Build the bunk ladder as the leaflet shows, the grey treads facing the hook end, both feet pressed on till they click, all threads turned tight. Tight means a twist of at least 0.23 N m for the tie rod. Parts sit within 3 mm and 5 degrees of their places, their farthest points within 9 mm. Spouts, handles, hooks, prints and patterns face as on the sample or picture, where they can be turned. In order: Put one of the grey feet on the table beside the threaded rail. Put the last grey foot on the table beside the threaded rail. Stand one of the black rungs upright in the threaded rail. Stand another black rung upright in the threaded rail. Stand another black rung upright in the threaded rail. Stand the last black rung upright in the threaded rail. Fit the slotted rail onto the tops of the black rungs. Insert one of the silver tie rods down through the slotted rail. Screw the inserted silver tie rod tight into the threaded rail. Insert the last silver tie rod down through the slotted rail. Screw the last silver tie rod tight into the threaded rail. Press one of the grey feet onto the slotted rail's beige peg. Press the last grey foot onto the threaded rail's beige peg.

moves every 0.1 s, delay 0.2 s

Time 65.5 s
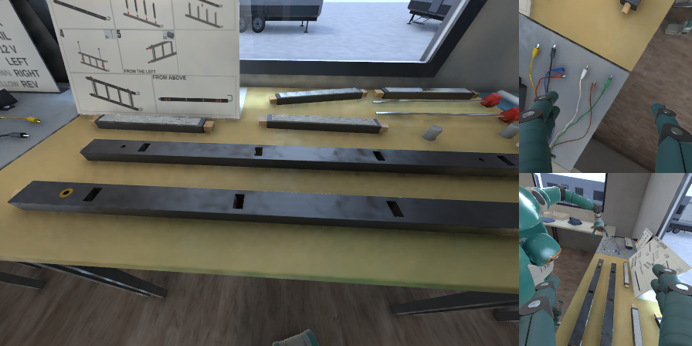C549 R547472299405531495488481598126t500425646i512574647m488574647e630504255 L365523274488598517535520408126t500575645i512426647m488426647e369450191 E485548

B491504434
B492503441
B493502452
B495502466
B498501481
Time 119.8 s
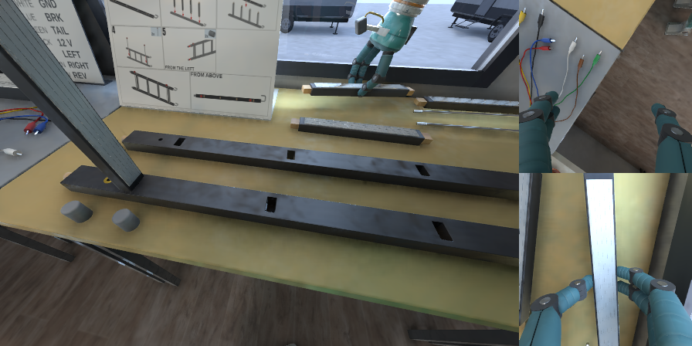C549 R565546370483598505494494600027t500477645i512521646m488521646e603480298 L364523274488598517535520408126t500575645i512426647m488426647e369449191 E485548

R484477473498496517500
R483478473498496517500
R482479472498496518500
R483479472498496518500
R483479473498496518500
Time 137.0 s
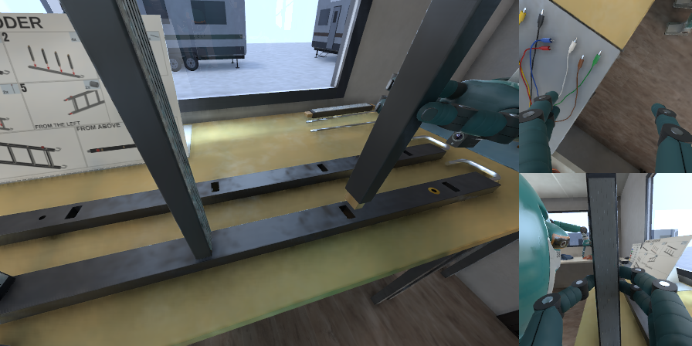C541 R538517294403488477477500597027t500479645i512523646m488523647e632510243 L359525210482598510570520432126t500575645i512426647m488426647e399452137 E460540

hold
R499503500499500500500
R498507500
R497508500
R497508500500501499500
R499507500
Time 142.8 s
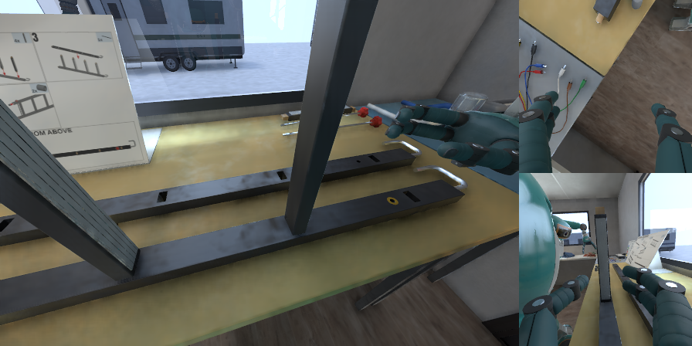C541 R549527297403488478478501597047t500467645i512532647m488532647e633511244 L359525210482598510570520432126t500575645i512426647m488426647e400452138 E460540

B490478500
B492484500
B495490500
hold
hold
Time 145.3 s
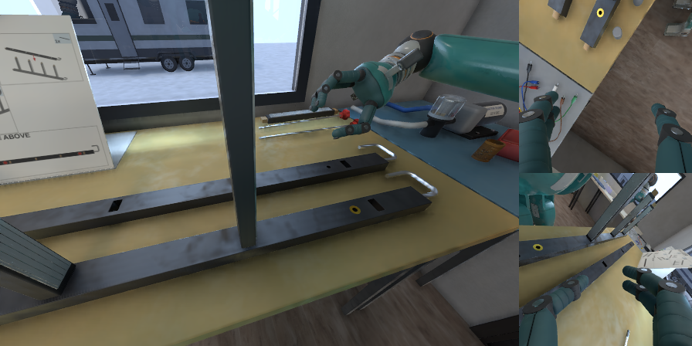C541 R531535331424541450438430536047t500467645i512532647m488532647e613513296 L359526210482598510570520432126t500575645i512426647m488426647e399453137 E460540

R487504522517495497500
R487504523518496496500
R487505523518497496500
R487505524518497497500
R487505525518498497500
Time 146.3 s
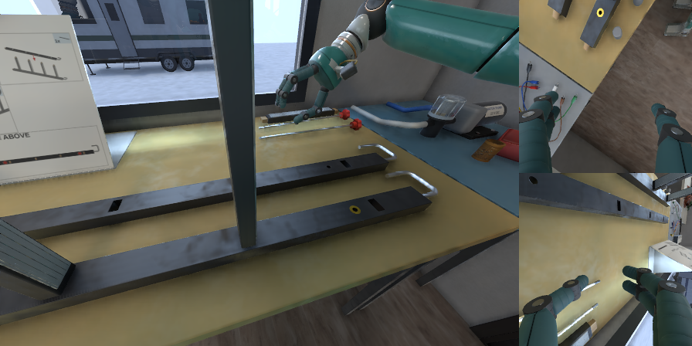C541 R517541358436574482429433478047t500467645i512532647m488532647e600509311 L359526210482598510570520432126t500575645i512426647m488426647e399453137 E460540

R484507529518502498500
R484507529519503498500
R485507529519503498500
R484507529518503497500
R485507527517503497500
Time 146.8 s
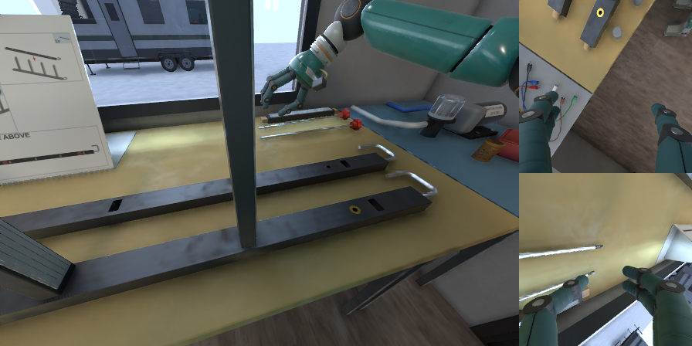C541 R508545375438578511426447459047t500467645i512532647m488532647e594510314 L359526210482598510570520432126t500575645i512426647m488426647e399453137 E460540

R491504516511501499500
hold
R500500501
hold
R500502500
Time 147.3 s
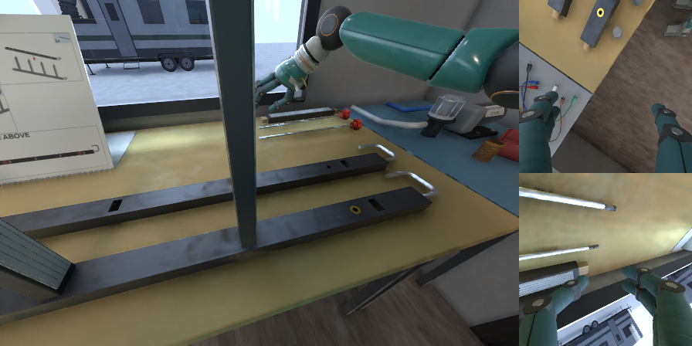C541 R503547384440575527424457451048t500467645i512532647m488532647e590511315 L359526210482598510570520432126t500575645i512426647m488426647e399453137 E460540

R501511498
R501521496501501500500
R500522497
R500517498
R500513499
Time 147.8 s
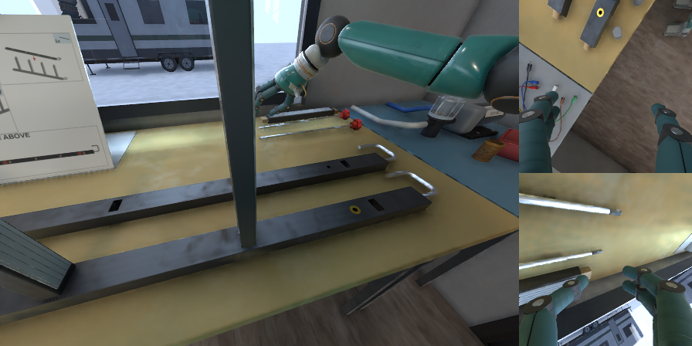C541 R503553383441575528423458452047t500467645i512532647m488532647e590514313 L359526210482598510570520432126t500575645i512426647m488426647e399453137 E460540

R501510498
R502505494
R504502489
R505501486
R505501486
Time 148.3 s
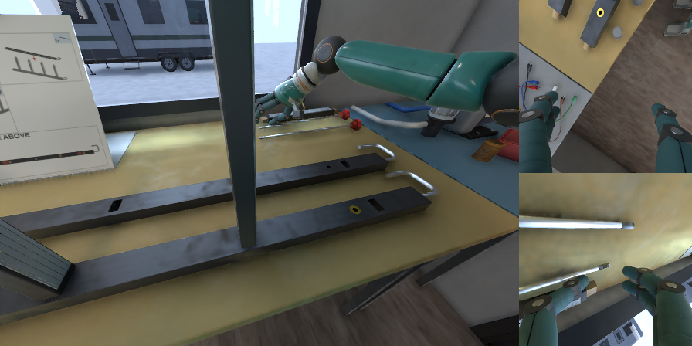C541 R503558381440575529423458452047t500468645i512532647m488532647e591516310 L359526210482598510570520432126t500575645i512426647m488426647e399453137 E460540

R505501486t500498501
R505501485
R505501485
R504499487t500498501
R501489495t500497500
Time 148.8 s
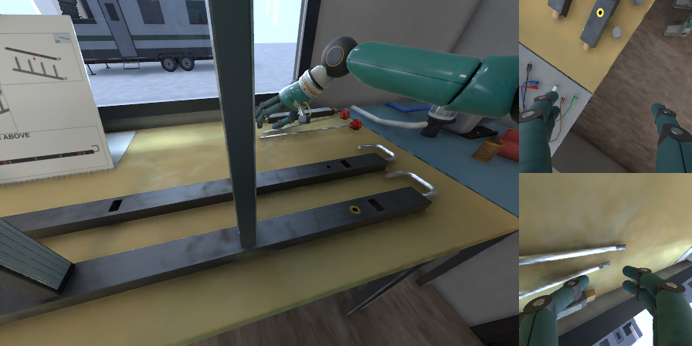C541 R506558374440575529423458452047t500468645i512532647m488532647e596517307 L359526210482598510570520432126t500575645i512426647m488426647e399453137 E460540

R500478505
R506476517t500500499
R515483526t500501500
R523490533
R527495537
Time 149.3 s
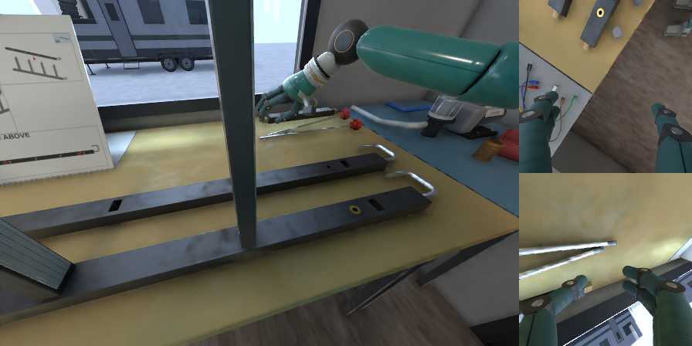C541 R509550376441575529423458452049t500466645i512532647m488532647e599512309 L359526210482598510570520432126t500575645i512426647m488426647e399453137 E460540

R529497539
R528496539
R528497538
R527498535
R517499521
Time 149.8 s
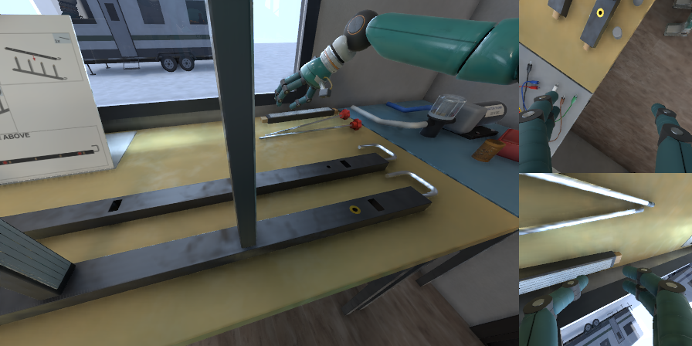C541 R523547397440575528423457452048t500467646i512532647m488532647e595506316 L359526210482598510570520432126t500575645i512426647m488426647e399453137 E460540

hold
R500500501
hold
hold
R499508503
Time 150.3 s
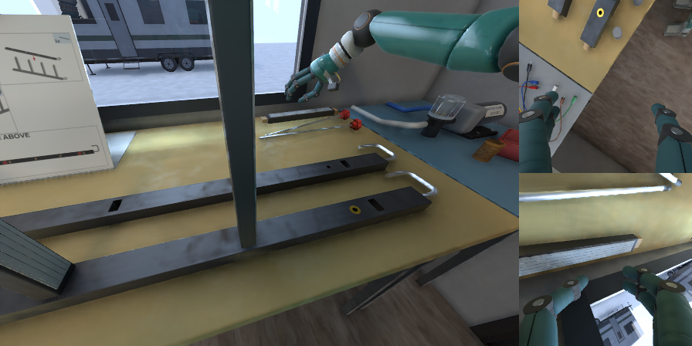C541 R529546404441575529423458452048t500467646i512532647m488532647e592504318 L359526210482598510570520432126t500575645i512426647m488426647e399453137 E460540

R498514506
R497516506499500500500
R498513505
R499511503
R500508501
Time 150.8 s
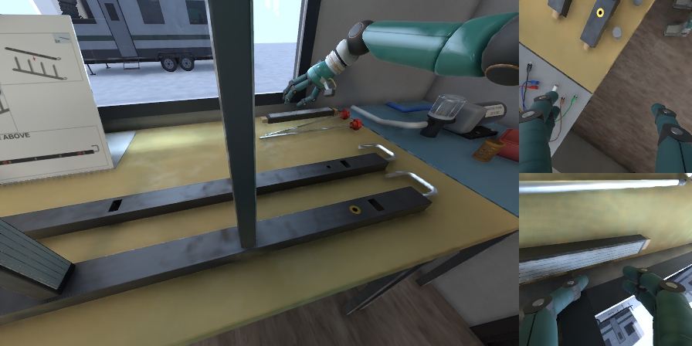C541 R528552407441576528423457452048t500467646i512532647m488532647e588506320 L359526210482598510570520432126t500575645i512426647m488426647e399453137 E460540

R501505498
R502503494
R503501492
R503501491
R503501490
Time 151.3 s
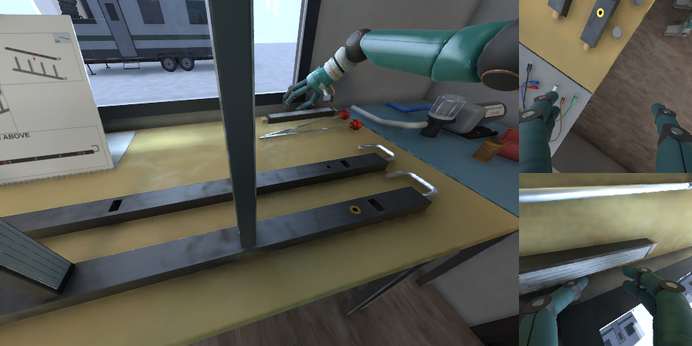C541 R529555405441575528423458452048t500467646i512532647m488532647e589507318 L359526210482598510570520432126t500575645i512426647m488426647e399453137 E460540

R503498490
R502487496499502500500
R501478502498504500500
R500482502495509499500
R501491500492514499500
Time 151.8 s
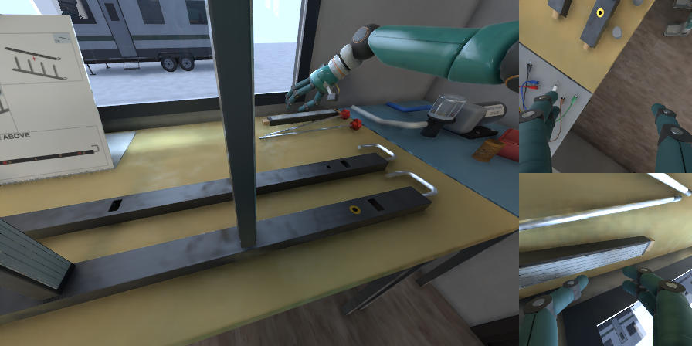C541 R530550402442576529422457455048t500467646i512532647m488532647e594506316 L359526210482598510570520432126t500575645i512426647m488426647e399453137 E460540

R502497499490516499500
R502498499490516499500
R502498499491517499500
R502498499491517499500
R502498499490516499500
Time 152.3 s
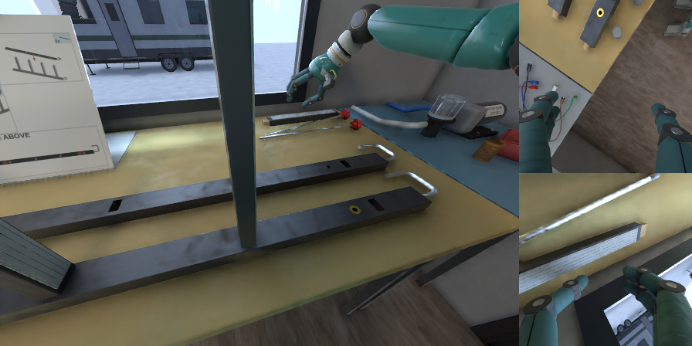C541 R531548402453582532412454487048t500467646i512532647m488532647e595503318 L359526210482598510570520432126t500575645i512426647m488426647e399453137 E460540

R502498499490516499500
R502498499490517498500
R502499499491517498500
R502499499491516499500
R502500499491516499500
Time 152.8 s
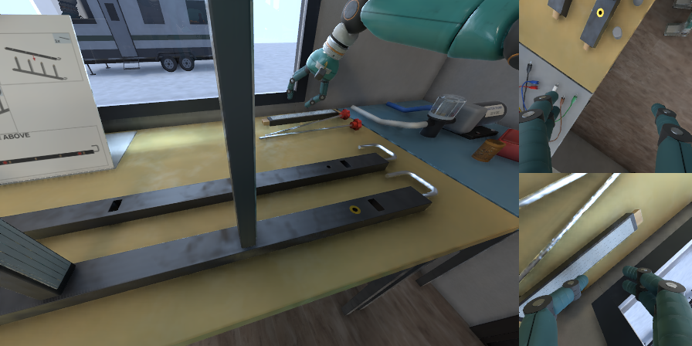C541 R533547401465589530412458523048t500467646i512532647m488532647e592501320 L359526210482598510570520432126t500575645i512426647m488426647e399453137 E460540

R502501499490516499500
R502502499490517499500
R502501499491517499500
R502502499491516498500
R502503499490516498500
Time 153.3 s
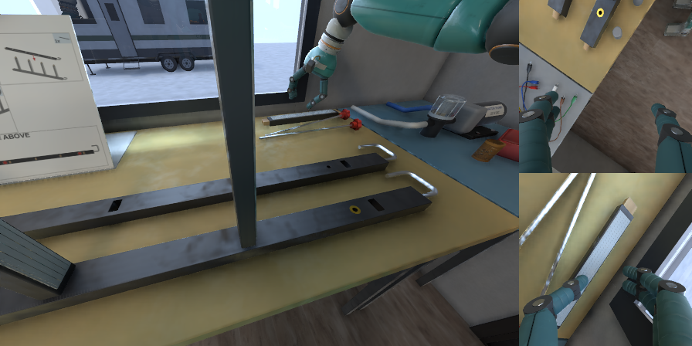C541 R535547401475594523424466556048t500467646i512532647m488532647e587499323 L359526210482598510570520432126t500575645i512426647m488426647e399453137 E460540

R502503499490516499500
R502503500491517499500
R503503500491517498500
R502503499491516498500
R502503499491516499500
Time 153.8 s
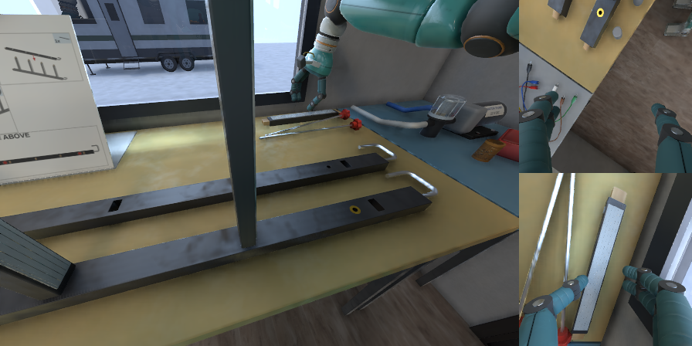C541 R536549400484598512446481582048t500467646i512532647m488532647e579497326 L359526210482598510570520432126t500575645i512426647m488426647e399453137 E460540

R502503500491516499500
R502502500491515499500
R501501499494509499500
R501501499498503499500
R501500500
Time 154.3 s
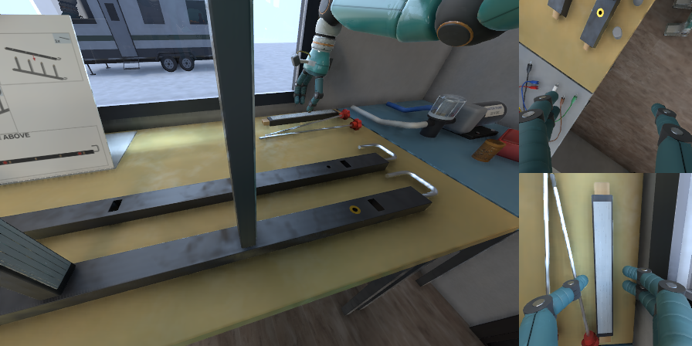C541 R537550400488599501469495595048t500467646i512532647m488532647e572494329 L359526210482598510570520432126t500575645i512426647m488426647e399453137 E460540

hold
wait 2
R502509501500501501500
R503517502
R502518501
R500514501
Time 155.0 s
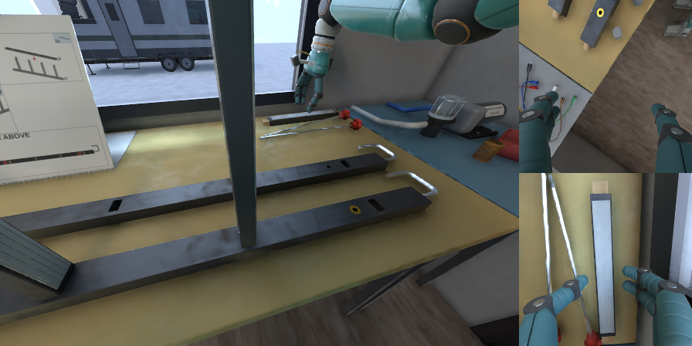C541 R538552400488599501470495595048t500467646i512532647m488532647e571495329 L359526210482598510570520432126t500575645i512426647m488426647e399453137 E460540

R500512500
R500510500
R501507500
hold
hold
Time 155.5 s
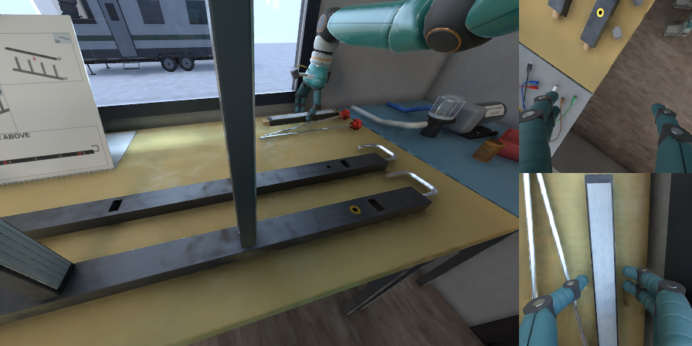C541 R538559400487599501470495595048t500467646i512532647m488532647e569497329 L359526210482598510570520432126t500575645i512426647m488426647e399453137 E460540

Rt500505500i500496500m500495500
Ri500495500m500494500
Rt500505500
Rt500506500i500495500m500494500
Rt500506500i500495500m500494500
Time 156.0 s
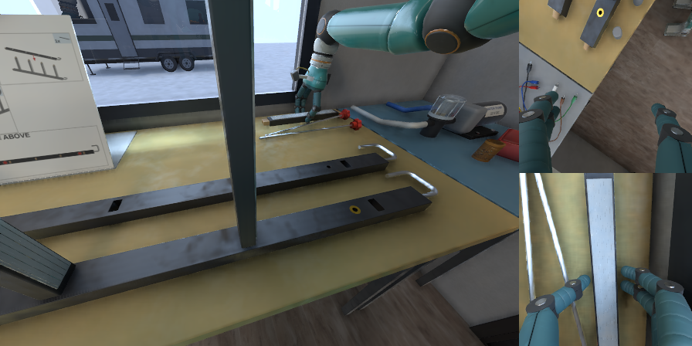C541 R538560400487599501470495595040t500471646i512528647m488527647e569497329 L359526210482598510570520432126t500575645i512426647m488426647e399453137 E460540

Rt500506500i500495500m500494500
Rt500506500i500495500m500494500
Rt500500499i500495500m500499499
Rt500508498i500495499m500493498
Rt500521491i500486495m500483494
Rt500534484i500477491m500475490
Rt500535481i500475489m500473488
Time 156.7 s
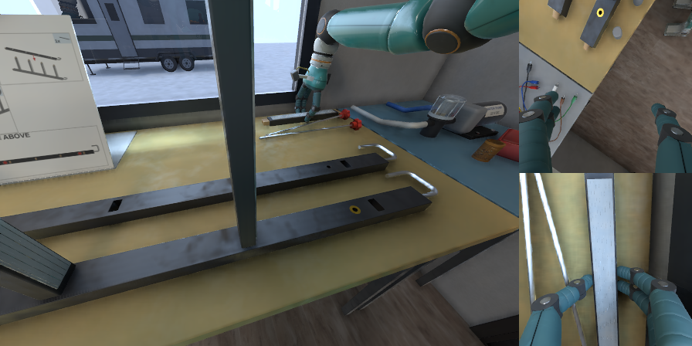C541 R538560400487599501470495595030t500475646i512522647m488522647e569497329 L359526210482598510570520432126t500575645i512426647m488426647e399453137 E460540

Rt500534482i500474489m500472488
hold
Rt500533483
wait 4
R500499500
hold
hold
R500499500
hold
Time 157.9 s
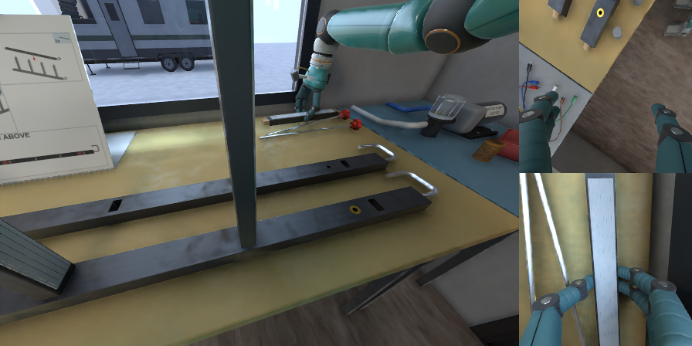C541 R538559400487599501470495595027t500478645i512522646m488522647e569497329 L359526210482598510570520432126t500575645i512426647m488426647e399453137 E460540

R500497500
R500488500
R500478500
R501473500
R500473500
R500473500
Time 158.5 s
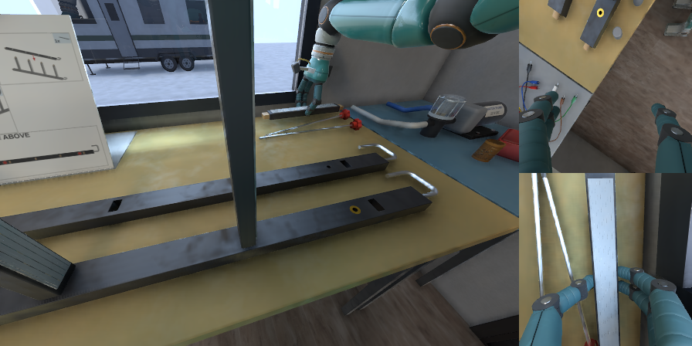C541 R538553400487599501470495595027t500478645i512522646m488522647e571496329 L359526210482598510570520432126t500575645i512426647m488426647e399453137 E460540

R500475500
R500484500
hold
hold
hold
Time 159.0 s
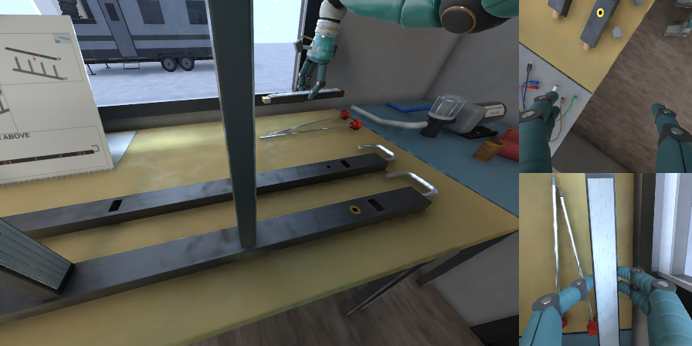C541 R538542400488599501470495595027t500478645i512522646m488522647e573491330 L359526210482598510570520432126t500575645i512426647m488426647e399453137 E460540

hold
B500500499
B499503492
B499508478
B498514462
B498519448
B497523438
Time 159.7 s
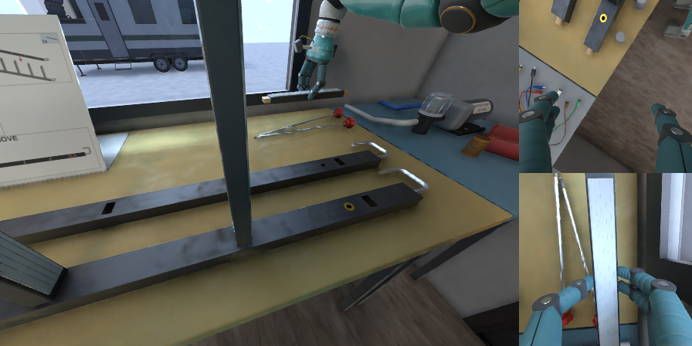C541 R538542400487599501470495595027t500478645i512522646m488522647e572491330 L359525210482598510570520432126t500575645i512426647m488426647e398453137 E460540

B497526432
B497526430
Rt500532484i500473488 B497525432
B497523439
B498519448
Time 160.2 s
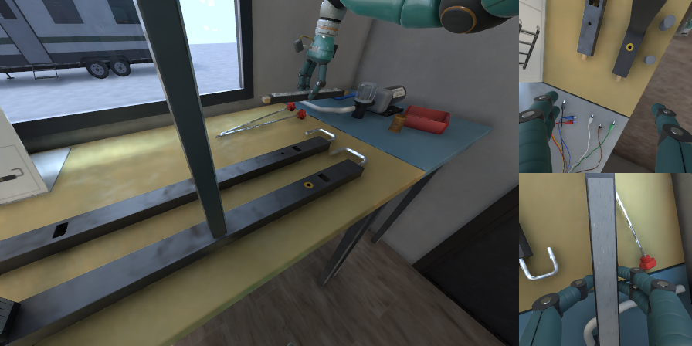C541 R538542400487599501470495595027t500478645i512522646m488522647e573491330 L359526210482598510570520432126t500575645i512426647m488426647e399453137 E460540

Rt500534483i500476490 B498514459
B499509474
B499503489
Ri500476490m500470488
hold
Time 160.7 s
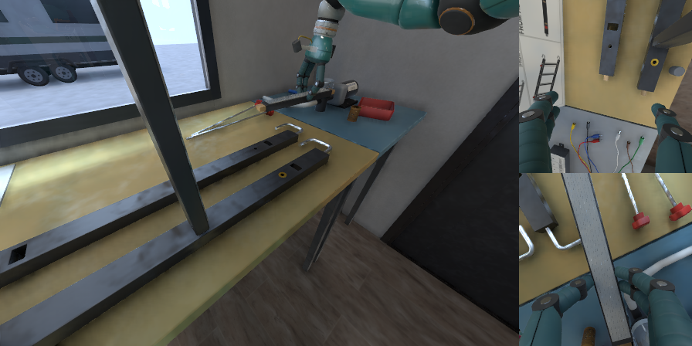C541 R539542400487599501469495595028t500477645i512520646m488524647e573491330 L359526210482598510570520432126t500575645i512426647m488426647e398453137 E460540

R498499499500501500500
hold
hold
hold
hold
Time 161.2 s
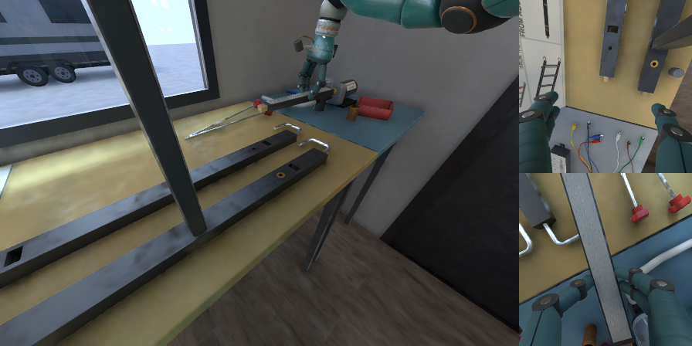C541 R538542400487599501471495595028t500477645i512520646m488524647e573491330 L359526210482598510570520432126t500575645i512426647m488426647e399453137 E460540

R500496499
R499480496499500503500
R498465491498501507500
R497468484496502511500
R497479478495502515500
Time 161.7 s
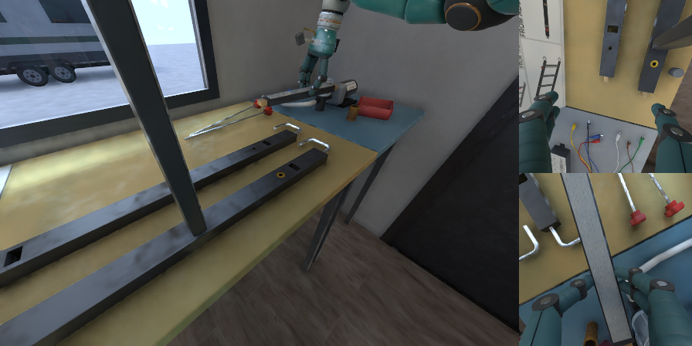C541 R538534398482598500471495596028t500477645i512520646m488524647e576490330 L359526210482598510570520432126t500575645i512426647m488426647e399453137 E460540

R496486476494502517500
R496488476494502517500
R496490475494502517500
R496490475494502517500e522514485
R495490475494501517500e523511484
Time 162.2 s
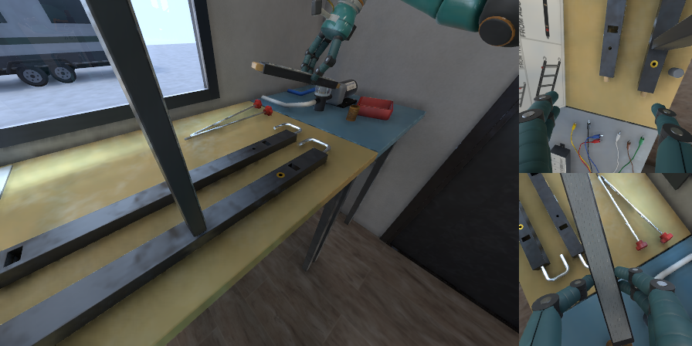C541 R535525385454589491477497597028t500477645i512520646m488524647e587497324 L359526210482598510570520432126t500575645i512426647m488426647e399453137 E460540

R495490476494501517500e518514484
R495492475493501517500e513519483
R495493474493500517500
R495493473494499517500
R494494472494497517500
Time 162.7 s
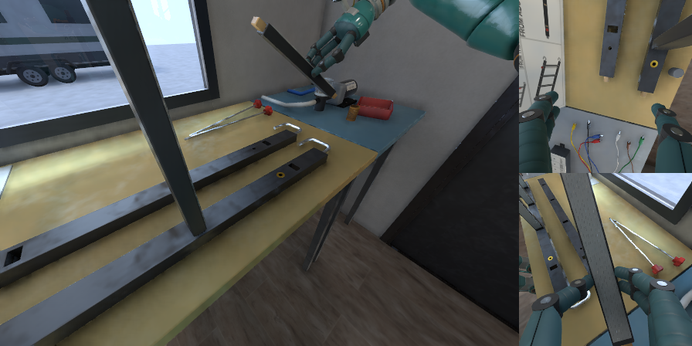C541 R531520371429568483478502598028t500477645i512520646m488524647e597506315 L359526210482598510570520432126t500575645i512426647m488426647e399453137 E460540

R493495472494496516500
R493496472494495516500
R493498472494494516500
R493499471494493516500
R492499471494492515500e499514486
